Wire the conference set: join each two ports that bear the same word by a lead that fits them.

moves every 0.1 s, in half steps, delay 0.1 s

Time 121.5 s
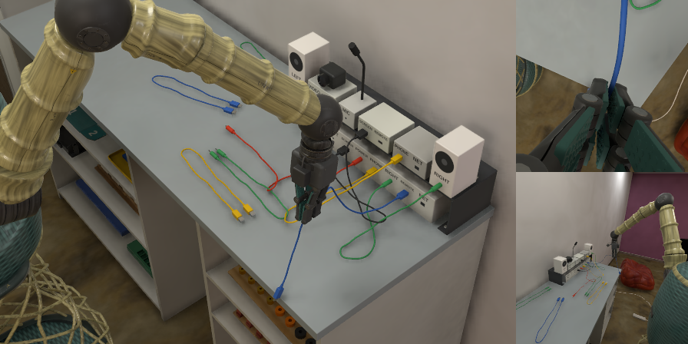C543 R514787524490599489573500432003e430653502

R495504570502496500500
R488524565500496500500
R483540559
R480556548502498500500
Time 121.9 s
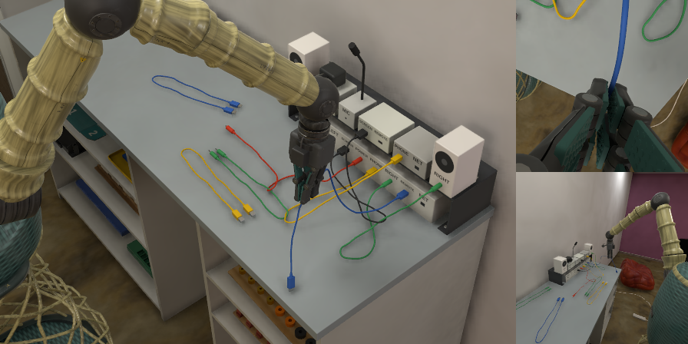C543 R513790539490599489575500434003e432654511

R475568534
R476576524
R475580520e534526525
R475580518e537528526
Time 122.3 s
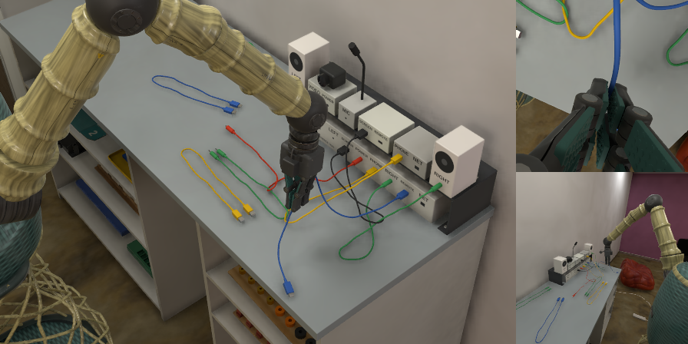C543 R508805546490599489575500434003e439657519

R474578516e535528531
R476576516e536530533
R476572516e534532533
R482556513e527526526
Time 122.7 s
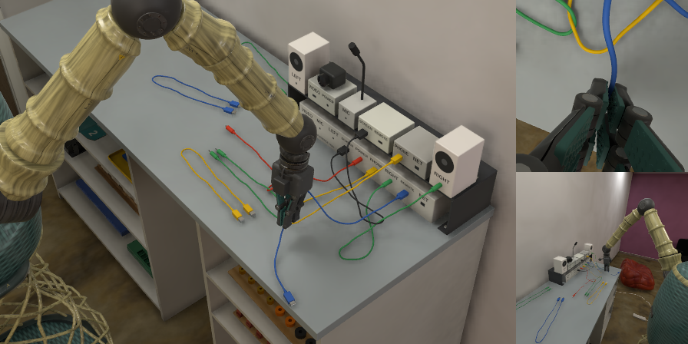C543 R503822549490599489575500434003e447664525

R487536508e517518517
R492516503e508508509
Re502502502
hold
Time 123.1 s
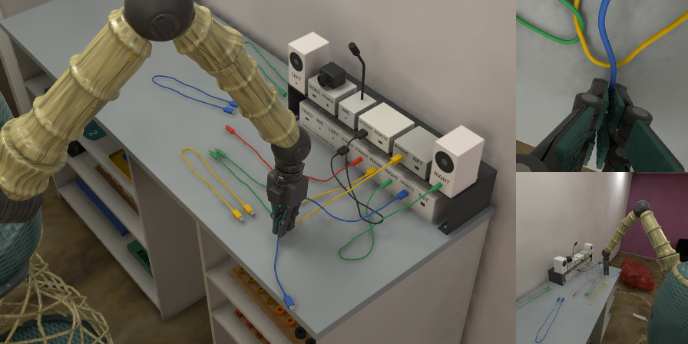C543 R500830551490599490575500434003e451668530

hold
R500500500500500500540
R500500500500500500540
R500498500500500500540
hold
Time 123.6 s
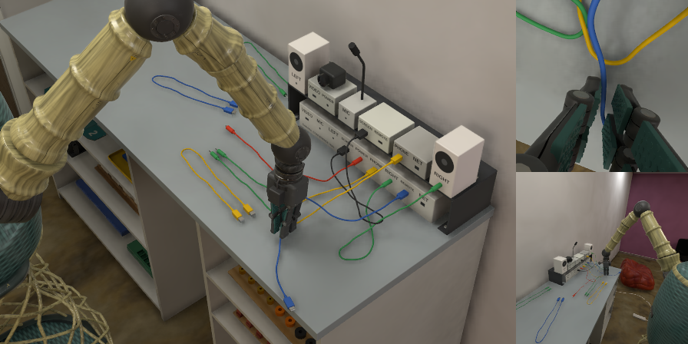C543 R500830551490599490575501434024e451668530

hold
hold
R498498500
R498482500
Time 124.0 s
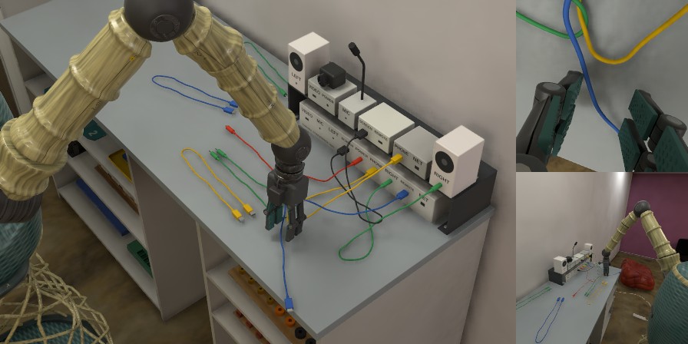C543 R501829551490599490575501434046e451668529

R500466498500504498500
R498460490500524498500
R499466480502548498500
R501480471504564497500
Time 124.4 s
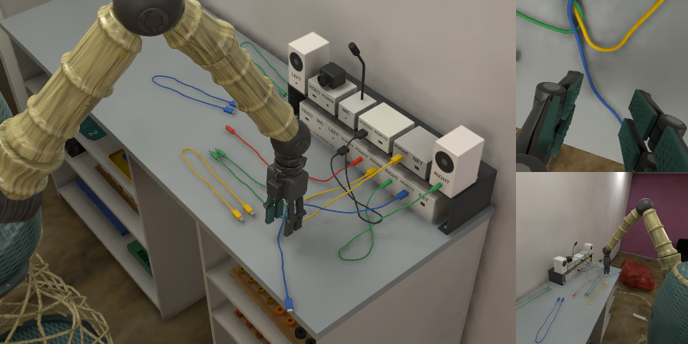C543 R500823549490599491567500425046e447665528

R503490467503570495500
R500494465501574496500
R501492467501574496500
R501492467501574496500
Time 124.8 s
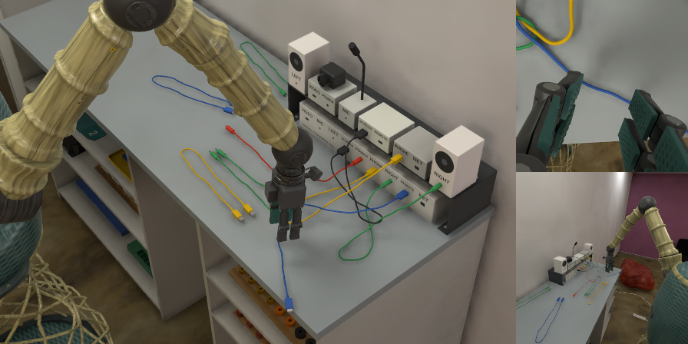C543 R501820542491600498519500402046e443661527

R502494465499574494500
R502494465497572494500
R501492467497572496500
R501492467497572496500
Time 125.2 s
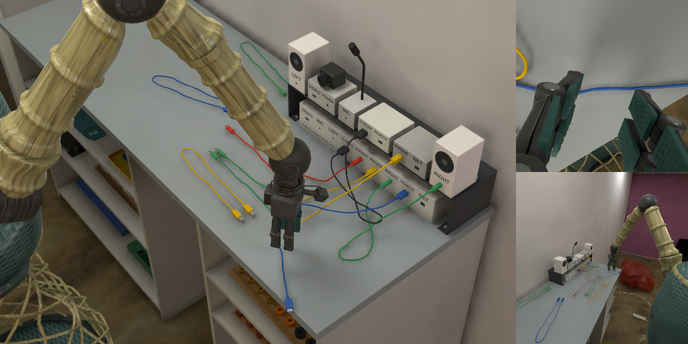C543 R501819535495600502464500407046e440659531

R502494465497574494500
R502494465497574494500
R501494467495572497500
R501494469496566499500
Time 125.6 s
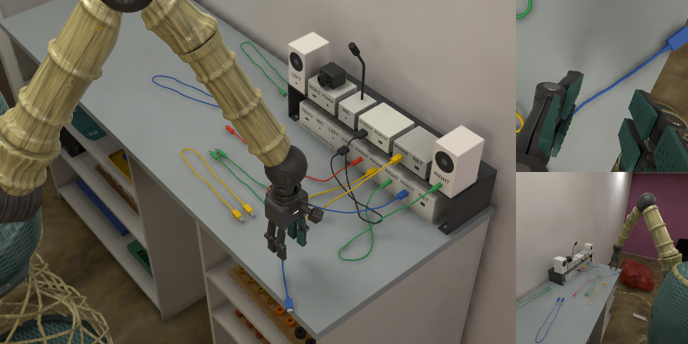C543 R502818527499600502420500441046e438658538

R502494473496558499500
R501496480498542498500
R500498488498526498500e498504514
R499498494498512500500
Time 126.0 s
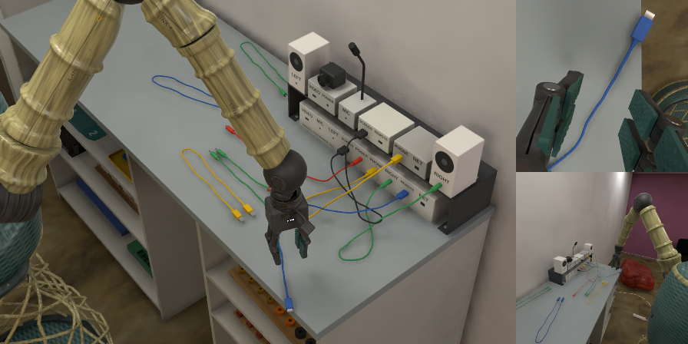C543 R502817522500600499403500475046e437660547

hold
R500500502500500500500
hold
hold
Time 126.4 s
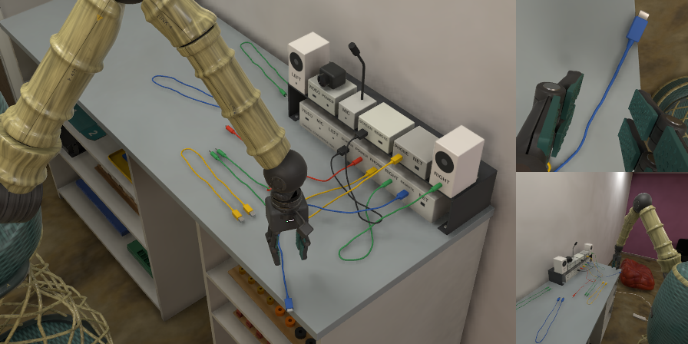C543 R502817521500600499402500479046e437660548

hold
R496510487500504500500
R493524469500508500500
R490538449500510500500
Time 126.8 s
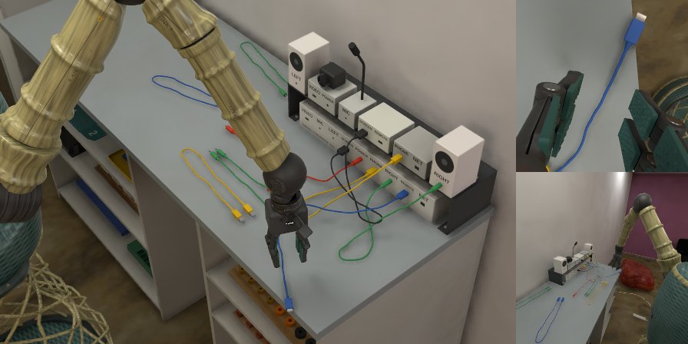C543 R501818519500600499402500481046e438660547

R490546439500514500500
R490540449500512500500
R492526465500508500500
R493512483
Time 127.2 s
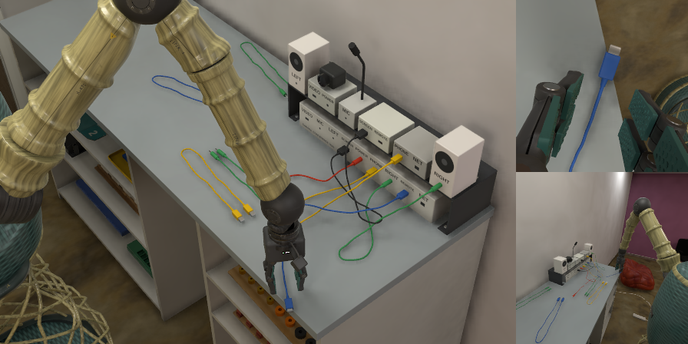C543 R500827508500600499401500489046e445664538

hold
hold
R500498502
hold
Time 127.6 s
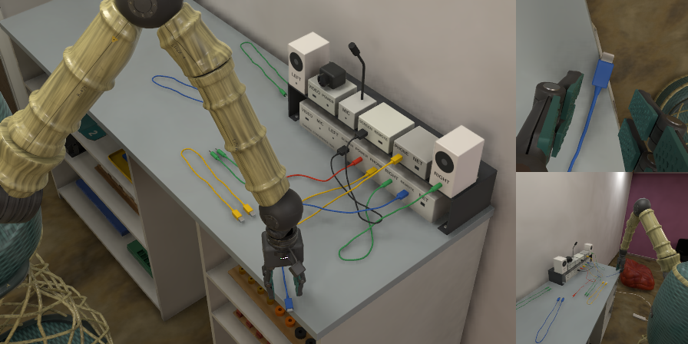C543 R499828507500600499400500490046e447665535

hold
R504510501500500500479
R509524503
R508530501
R504526501502500498500
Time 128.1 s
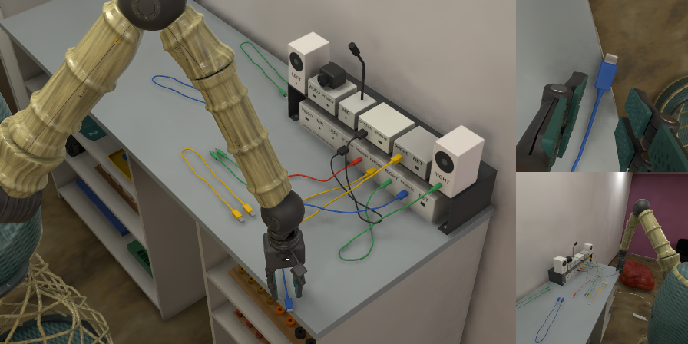C543 R500831507500600499400500490028e449667535

R500520502
R498514500
R500508500
hold
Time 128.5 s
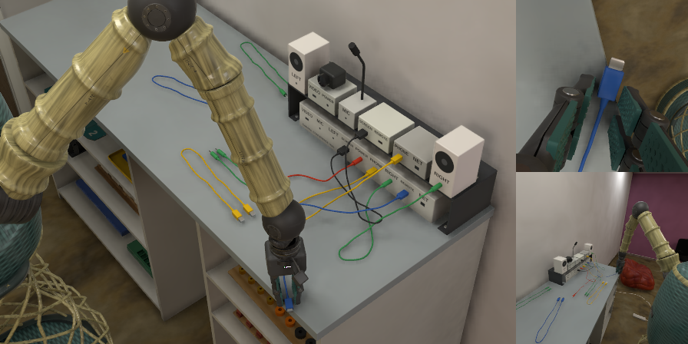C543 R500835507501600500401501490025e452670532

hold
R500504502500500500474
hold
hold
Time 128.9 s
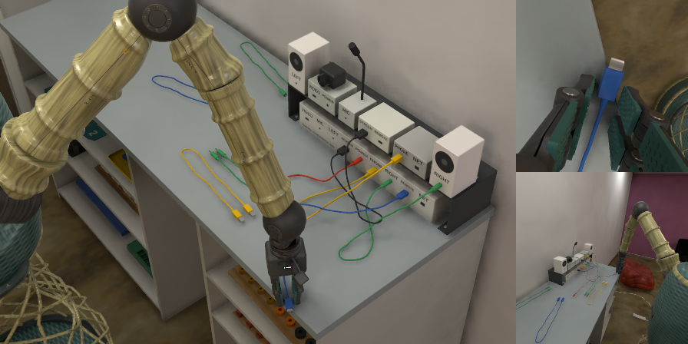C543 R500836507500600500401500490019e452670532

hold
hold
hold
R502486502
R502466502500498498500
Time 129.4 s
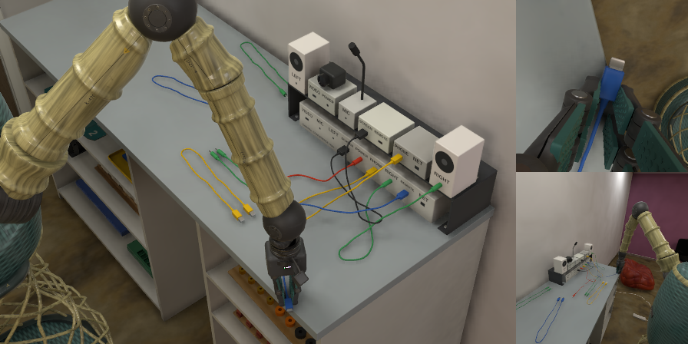C543 R500835507500600500401500490015e452670532

R504436510498492500500
R507412517498486500500
R514396526500482500500
R519390531500476500500
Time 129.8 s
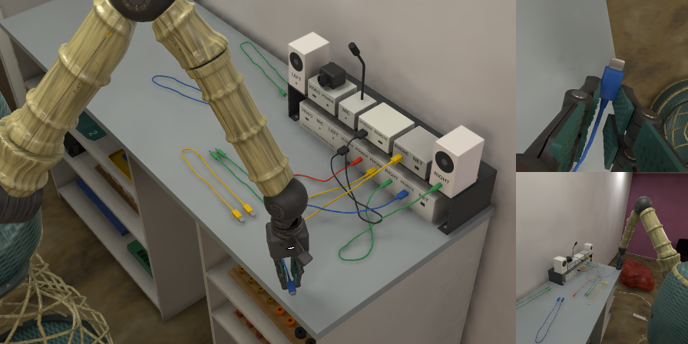C543 R502820510501600499402501483015e444663537

R525394540498466500500
R531404556498456500500
R543430574498444500500
R548456583498434500500
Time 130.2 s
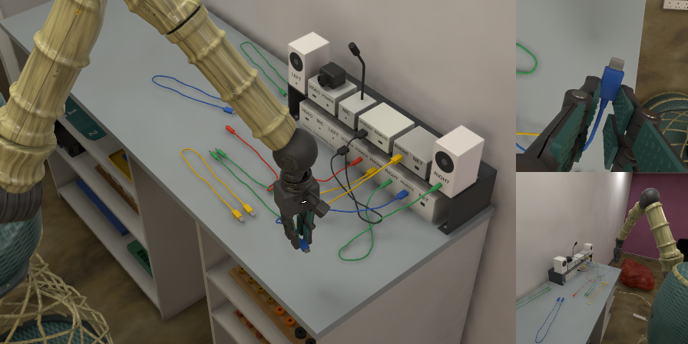C543 R509798520501600499410501455015e429654544

R551480587500430500500
R551494589500428500500
R549498589500428500500
R549500589500428498500
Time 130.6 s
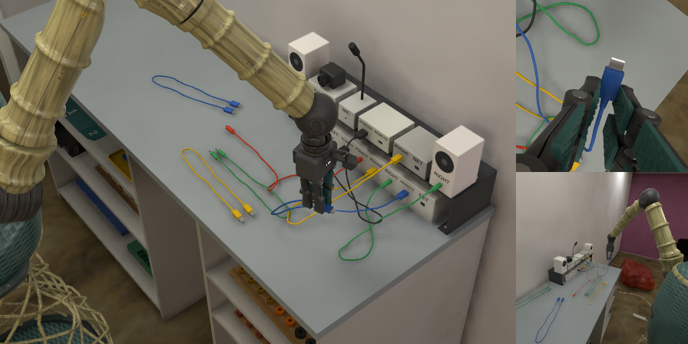C543 R520795539501600498446499416015e430654544

R551500589502430498500
R551500587502430498500
R551500587500430498500
R549502587500430498500
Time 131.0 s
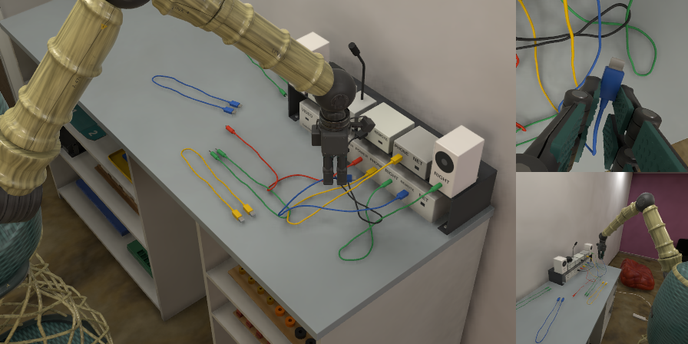C543 R531795558503600499496499400015e437659542

R548506583502434498500
R549512575502440498500
R549522565502450498500
R548528555502458498500
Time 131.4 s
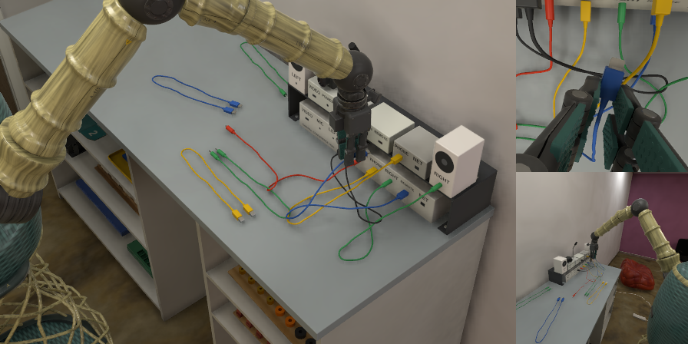C543 R543796575504600500543499410015e447667541

R537528539502472498500
R524522522502484498500
R510510509
R500502502500498500500
